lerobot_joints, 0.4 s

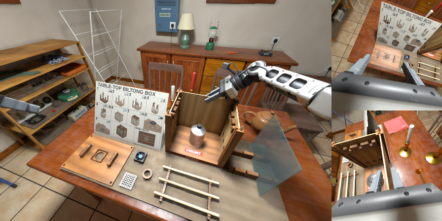R joints 81 34 -84 51 -55 65 -69, 624 -174 264, 19 67 -72, 96 -27 0, 25. L joints 113 105 -87 128 -88 80 15, 361 398 405, 56 -10 -82, -18 -98 0, 90. Torso joints 487. Base. Camera 125 4 608, 76 4 -65, 5 -100 0
{"right_j1.pos": 80.6, "right_j2.pos": 34.5, "right_j3.pos": -84.3, "right_j4.pos": 50.8, "right_j5.pos": -55.4, "right_j6.pos": 64.8, "right_j7.pos": -69.4, "right_grip.pos": 23, "left_j1.pos": 113.4, "left_j2.pos": 104.7, "left_j3.pos": -87.5, "left_j4.pos": 128.2, "left_j5.pos": -87.5, "left_j6.pos": 79.6, "left_j7.pos": 14.6, "left_grip.pos": 82, "t1.pos": 486.6, "forward.pos": 0.0, "left.pos": 0.0, "turn_left.pos": 0.0}

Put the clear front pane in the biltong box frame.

{"right_j1.pos": 84.4, "right_j2.pos": 37.1, "right_j3.pos": -84.5, "right_j4.pos": 55.6, "right_j5.pos": -56.5, "right_j6.pos": 65.2, "right_j7.pos": -63.1, "right_grip.pos": 23, "left_j1.pos": 113.4, "left_j2.pos": 104.7, "left_j3.pos": -87.4, "left_j4.pos": 128.3, "left_j5.pos": -87.5, "left_j6.pos": 79.6, "left_j7.pos": 14.6, "left_grip.pos": 82, "t1.pos": 486.7, "forward.pos": 0.0, "left.pos": 0.0, "turn_left.pos": 0.0}
